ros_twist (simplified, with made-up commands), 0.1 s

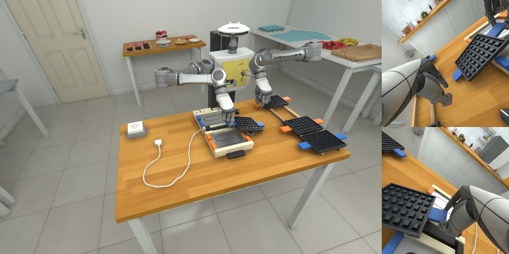R 639 -284 897, 0 0 -100, 100 -2 0, 16, tips 15 30 133, 16 75 134, 7 49 68, -11 47 60. L 541 -41 896, 0 0 -100, -100 -4 0, 7, tips 16 -33 133, 17 -66 135, 7 -47 79, -11 -44 70. Base. Camera 1360 -638 1475, -78 17 -61, 25 97 -6

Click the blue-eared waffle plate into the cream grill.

right_twist: {linear: {x: 0.003, y: 0.004, z: -0.002}, angular: {x: 0.00, y: 0.00, z: 0.00}}
right_gripper: {position: 0.001}
right_thumb: {thumb_x: -0.009, thumb_y: -0.001, thumb_z: -0.001}
right_index: {index_x: 0.000, index_y: 0.000, index_z: 0.000}
right_middle: {middle_x: 0.000, middle_y: 0.000, middle_z: 0.000}
right_ring: {ring_x: 0.000, ring_y: 0.000, ring_z: 0.000}
left_twist: {linear: {x: 0.003, y: 0.004, z: -0.001}, angular: {x: 0.00, y: 0.00, z: 0.00}}
left_gripper: {position: 0.028}
left_thumb: {thumb_x: 0.000, thumb_y: 0.000, thumb_z: 0.000}
left_index: {index_x: 0.000, index_y: 0.000, index_z: 0.000}
left_middle: {middle_x: 0.000, middle_y: 0.000, middle_z: 0.000}
left_ring: {ring_x: 0.000, ring_y: 0.000, ring_z: 0.000}
cmd_vel: {linear: {x: 0.000, y: 0.000}, angular: {z: 0.00}}
